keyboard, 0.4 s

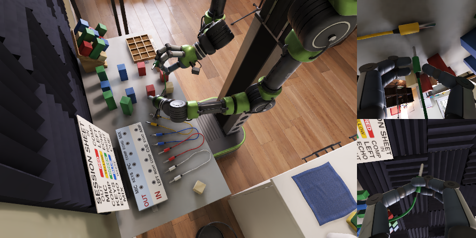R -35 544 473, -92 -6 -39, 6 -100 2, 0, tips 0 -9 128, 12 -1 128, -12 13 132. L -29 925 544, -9 87 49, -88 -30 37, 20, tips 0 19 130, 12 -18 131, -12 -18 131. Base. Camera 1747, 6 89 44, 100 -7 0

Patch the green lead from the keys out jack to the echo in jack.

L> x15 thumb 0 -6 0 index 0 6 0 middle 0 6 0
